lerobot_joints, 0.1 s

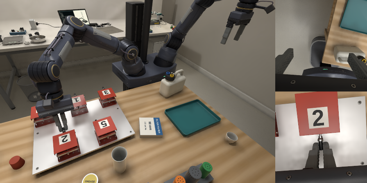R joints -88 -42 -114 67 -48 66 -28, 374 -681 84, 28 -4 -96, -12 -99 1, 8. L joints -27 29 -1 54 -18 105 22, 488 116 349, 0 0 -100, 0 -100 0, 110. Torso joints 439. Base. Camera 812 -661 556, -63 47 -62, 56 83 6
{"right_j1.pos": -88.3, "right_j2.pos": -42.2, "right_j3.pos": -113.7, "right_j4.pos": 66.9, "right_j5.pos": -47.6, "right_j6.pos": 66.4, "right_j7.pos": -28.5, "right_grip.pos": 7, "left_j1.pos": -26.5, "left_j2.pos": 29.2, "left_j3.pos": -0.8, "left_j4.pos": 54.2, "left_j5.pos": -18.2, "left_j6.pos": 104.9, "left_j7.pos": 22.4, "left_grip.pos": 100, "t1.pos": 438.9, "forward.pos": 0.0, "left.pos": 0.0, "turn_left.pos": 0.0}

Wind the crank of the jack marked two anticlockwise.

{"right_j1.pos": -88.3, "right_j2.pos": -42.2, "right_j3.pos": -113.6, "right_j4.pos": 67.5, "right_j5.pos": -47.2, "right_j6.pos": 66.6, "right_j7.pos": -28.2, "right_grip.pos": 6, "left_j1.pos": -26.5, "left_j2.pos": 29.2, "left_j3.pos": -0.8, "left_j4.pos": 54.1, "left_j5.pos": -18.2, "left_j6.pos": 104.9, "left_j7.pos": 22.4, "left_grip.pos": 100, "t1.pos": 438.7, "forward.pos": 0.0, "left.pos": -0.1, "turn_left.pos": 0.0}
